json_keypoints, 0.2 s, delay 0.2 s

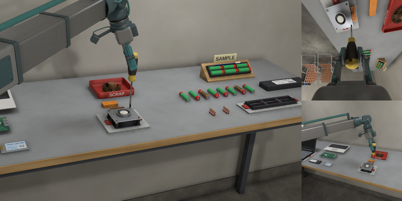R 719 551 1001, 31 -6 -95, 17 98 0, 33. Camera 193 -714 1501, 39 82 -42, 91 -40 7
{"arm": {"points": [681.4, 558.4, 1114.8, 714.0, 525.5, 1001.0, 723.2, 577.3, 1000.8]}}

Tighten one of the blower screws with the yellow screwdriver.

{"arm": {"points": [693.3, 579.4, 1110.7, 713.8, 545.7, 997.0, 727.2, 560.5, 996.8]}}
